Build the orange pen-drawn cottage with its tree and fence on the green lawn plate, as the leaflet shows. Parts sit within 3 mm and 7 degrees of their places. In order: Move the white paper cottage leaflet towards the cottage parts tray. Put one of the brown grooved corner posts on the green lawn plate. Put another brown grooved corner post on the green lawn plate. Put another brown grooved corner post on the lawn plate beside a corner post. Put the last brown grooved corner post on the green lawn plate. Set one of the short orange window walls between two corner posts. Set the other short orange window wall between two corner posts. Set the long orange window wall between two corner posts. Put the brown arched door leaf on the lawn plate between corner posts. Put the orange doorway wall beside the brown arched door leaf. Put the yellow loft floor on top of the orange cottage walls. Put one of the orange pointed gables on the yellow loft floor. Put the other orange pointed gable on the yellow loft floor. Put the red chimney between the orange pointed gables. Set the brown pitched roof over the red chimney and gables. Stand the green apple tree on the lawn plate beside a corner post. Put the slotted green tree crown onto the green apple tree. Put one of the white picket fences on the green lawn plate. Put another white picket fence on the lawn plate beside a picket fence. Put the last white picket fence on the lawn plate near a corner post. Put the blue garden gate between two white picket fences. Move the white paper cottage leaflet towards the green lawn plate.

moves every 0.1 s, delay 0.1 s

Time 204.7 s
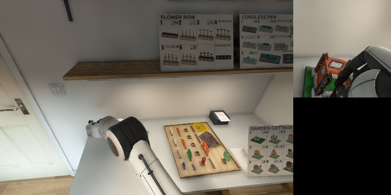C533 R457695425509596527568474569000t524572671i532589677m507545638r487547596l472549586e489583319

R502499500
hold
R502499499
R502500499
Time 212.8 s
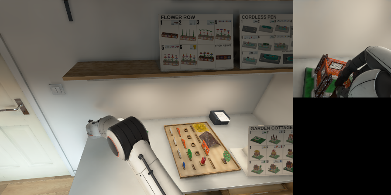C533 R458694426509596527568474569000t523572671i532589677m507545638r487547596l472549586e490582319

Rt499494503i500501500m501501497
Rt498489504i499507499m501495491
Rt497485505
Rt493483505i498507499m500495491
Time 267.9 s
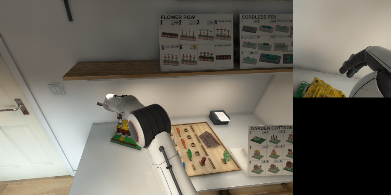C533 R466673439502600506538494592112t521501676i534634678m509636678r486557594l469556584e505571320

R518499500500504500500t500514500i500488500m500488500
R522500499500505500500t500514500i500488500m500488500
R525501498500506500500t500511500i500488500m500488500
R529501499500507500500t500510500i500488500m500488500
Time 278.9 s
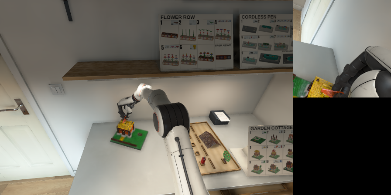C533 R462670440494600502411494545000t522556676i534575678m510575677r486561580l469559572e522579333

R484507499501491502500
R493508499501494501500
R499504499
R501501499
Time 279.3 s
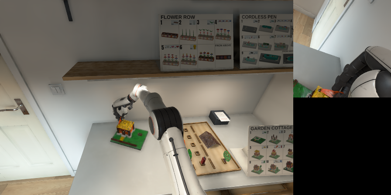C533 R455672440493600503405493531000t522556676i534575678m510575677r486561580l469559572e519585336

R501499499500500501500
Rt504527489i497489495
hold
hold
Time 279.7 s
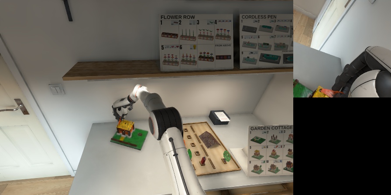C533 R454673440492600503405492531000t522556676i534575678m510575677r486561580l469559572e519585336

hold
R502498499
hold
hold
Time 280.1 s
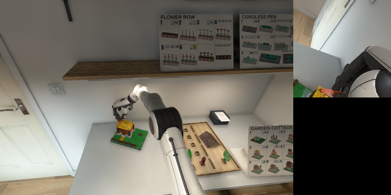C533 R455673440492600503405492531000t522557676i534575678m510575677r486561580l469559572e519585336

hold
R502500498
R503501497
R503502496501500500500
R503501496
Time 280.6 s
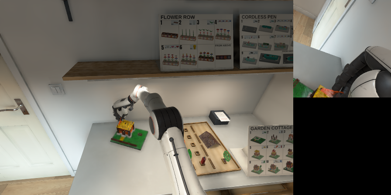C533 R455674440492600503405492531000t522557676i534575678m510575677r486561580l469559572e520585336

hold
hold
hold
R501500499500500499500
R500501499
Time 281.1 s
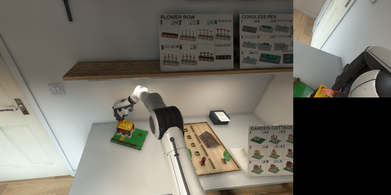C533 R456674439493600504405492531000t522557676i534575678m510575677r486561580l469559572e520584335

R499501499
R500501500
R500501500
R500501500
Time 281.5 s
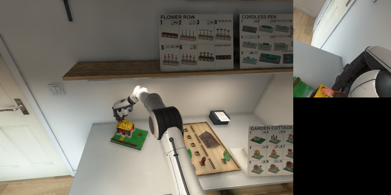C533 R455675440493600504405493531000t522557676i534575678m510575677r486561580l469559572e519584336

R500500500
R500499500501500500500
R500500500
R500500500
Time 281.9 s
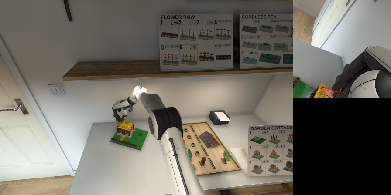C533 R455676440494600505405492531000t522557676i534575678m510575677r486561580l469559572e519585336

R501501500
R502501499
R502502498
R501503498
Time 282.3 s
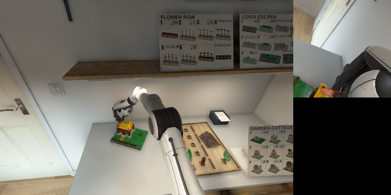C533 R455677440494600505405492531000t522557676i534575678m510575677r486561580l469559572e519585336

R501503498
R501503499
R501502499
hold
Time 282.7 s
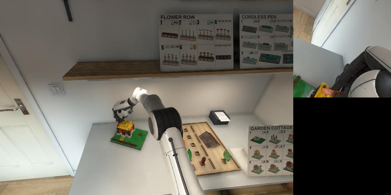C533 R455678440493600505405492531000t522557676i534575678m510575677r486561580l469559572e519586337

R501499499
hold
hold
hold
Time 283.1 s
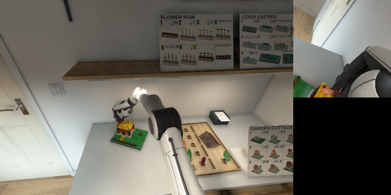C533 R455678440493600504405492531000t522557676i534575678m510575677r486561580l469559572e519586337

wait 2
Rt503518493i498492497m498490495
Rt501505498i500498499m499497498
Rt500499500i500501500m500501500
Rt500499500i500501500m501501500
Rt500499500i500502500m501502500
Rt500498500i500502500m500502500
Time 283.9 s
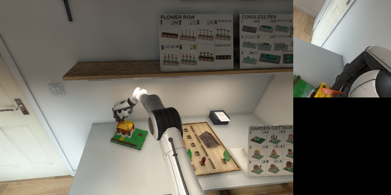C533 R455678440493600504405492531001t522554676i534577678m510577678r486561580l469559572e519586337

Rt500494500i500507500m500508500r500499502l500499502
Rt500494500m499507500r500496505l500498505
Rt500497500r500497509l500498504
Rr500500506l501498507
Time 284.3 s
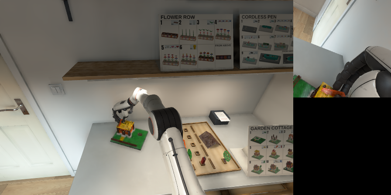C533 R455678440494600505405492531014t522549676i534583678m510584678r486558584l469557576e519586336

R502497499r500500504l501500505
R502494499r500500503l501500504
R501489499r500500503l501500502
R501482499r500500503l500500502
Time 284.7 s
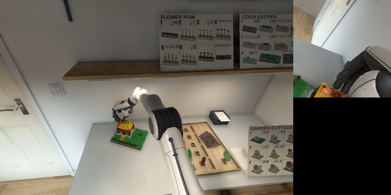C533 R455677440494600505405492531014t522549676i534584678m509585678r486558590l469557582e519585336

R502477498r500500503l500500502
R507478497r500499502l500499502
R514485495499499500500t499500501l501499501
R525491493499498500500r500499501l501499501
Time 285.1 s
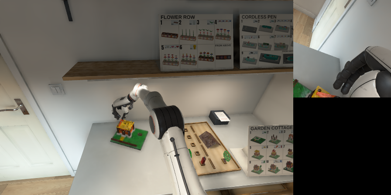C533 R456669440494600505405492531014t522549676i534584678m509585678r486558593l469556584e520582334

R535497492500497500500
R542501489500496500500
R548504487499496500500
R551505487499495500500
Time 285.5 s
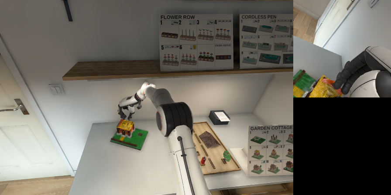C533 R469668436493600505404492527014t521549677i534584678m509585678r486557594l470555585e526576332

R550504487499494500500
R551505486498494499500
R550504487498494499500
R551505487498494499500
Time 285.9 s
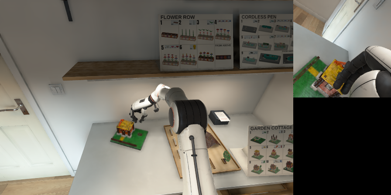C533 R494670430493600504402492518014t521549677i534584678m509585678r486557594l470555585e538572330

R551505487498494499500
R551506486498493499500
R551505486498493499500
R551505487498493499500
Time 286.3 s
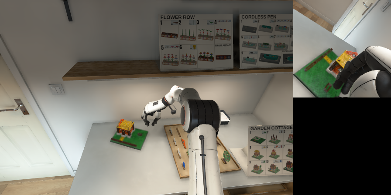C533 R515672424492600503401492508014t521549677i534584678m509585678r486557594l470555585e547572329

R550505487499494499500
R550506487499494499500
R549505486498494499500
R550505487498494499500
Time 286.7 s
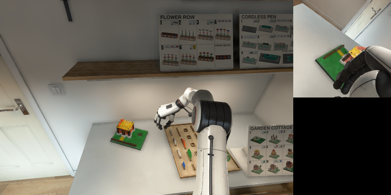C533 R534674420492600502400492500014t521549677i534584678m509585678r486557594l470555585e553573330

R550506487498494499500
R547506487498495499500
R543505488499496499500
R536503490499497499500
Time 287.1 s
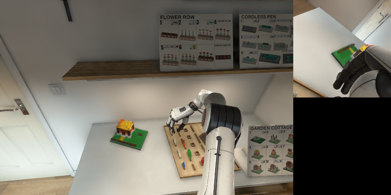C533 R558677413492600500401492491014t521549677i534584678m509585678r486557594l470555585e564578330

R528502493499498499500
R518502495
R511501496499499499500
hold
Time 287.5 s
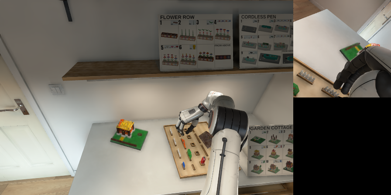C533 R568678411492600500401492489014t521549677i534584678m509585678r486557594l470555585e568581330

R501500499
hold
hold
hold
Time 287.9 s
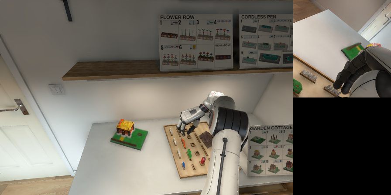C533 R569678411493600499401493488014t521549677i534584678m509585678r486557594l470555585e568581331

hold
R499499499
R498499499
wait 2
R500500499
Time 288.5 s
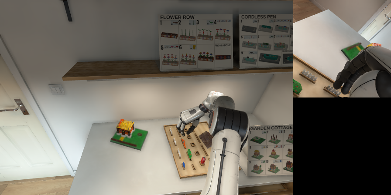C533 R569678411493600499401493488014t521549677i534584678m509585678r486557594l470555585e568581331

R500503499
R500507499
R500513498
R500519498
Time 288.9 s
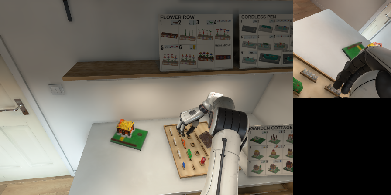C533 R569682410493600499401493488014t521549677i534584678m509585678r486557594l470555585e569583331

R500526498
R500530498
R500528498
R500523499
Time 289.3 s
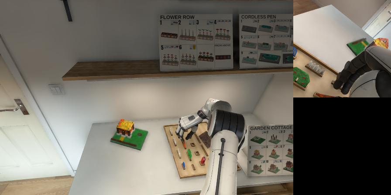C533 R569693410493600498401493488014t521549677i534584678m509585678r486557594l470555585e569586333

R500514500
R500508499
R500503499
hold
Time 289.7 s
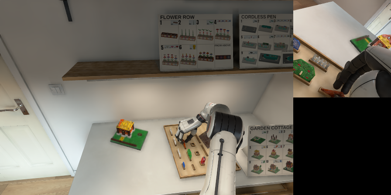C533 R569699410493600499401493488014t521549677i534584678m509585678r486557594l470555585e570590335

hold
Rt500504500i500498500m500497500
R499499499500499500500t500506500i500496500m500495500
Rt500506500i500496500
Rt500506500i500496500m500495500
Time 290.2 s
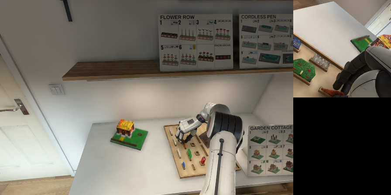C533 R569699410493600499401493488005t521554677i534581678m509580678r486557594l470555585e570590335

Rt500505500i500495500m500495500
Rm500495500
Rt500502499i500499500m499499500
Rt501513495i499496498m499495497r500501498l500501498
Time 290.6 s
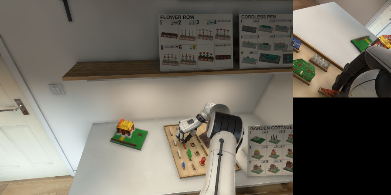C533 R569699410493600499401493488000t521556678i534577678m509577679r486557594l470555585e570590335

Rt503524490i497491496m499490494r500500496l501500496
Rt504532487i497487495m499486493r500500496l501501496
Rt504530488i497487495r500500496l501501496
Rr500500496l501501496
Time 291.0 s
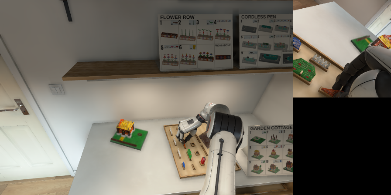C533 R569699410493600499401493488000t521559676i534577678m509577678r486557590l470556581e570590335

R500498499m498486493r500500496
R500495499r500501496l500501497
R499490499r499501496l500501497
R499482499
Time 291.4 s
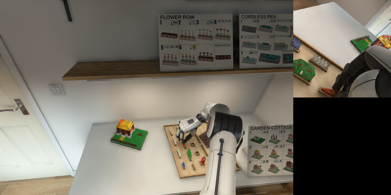C533 R569697410493600499401493488000t521559676i534577678m508577678r486558584l470558576e570589335

R500474498r499501496l500501497
R500465494
R500457491
R501452487t504528488r500502499l500501499
